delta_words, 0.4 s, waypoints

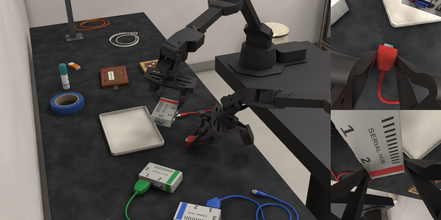R -17 674 1154, -6 96 28, -95 -14 29, 59. L 56 743 1050, -66 74 10, 18 3 98, 32. Camera 773, -2 52 86, 100 4 0

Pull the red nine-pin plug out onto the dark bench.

R right 0 tipaway 0 close 5 L left 2 down 19 away 2 tipaway 0 close 4
